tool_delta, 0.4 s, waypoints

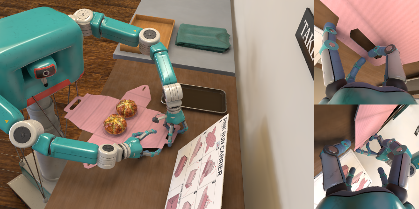R 42 911 804, 73 29 62, 23 -96 18, 92, tips 0 -53 123, 53 0 123, 0 53 123, -53 0 123. L 158 948 903, 18 98 -9, -91 20 37, 13, tips 0 14 111, 83 0 118, 0 -13 111, -86 0 116. Base. Camera 975, 5 66 75, 100 -8 0

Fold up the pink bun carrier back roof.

R515509527500500500499t500499500i500500500m500500500r500500500 L501501478517500500487t500497498i498500501m500505497r505500503
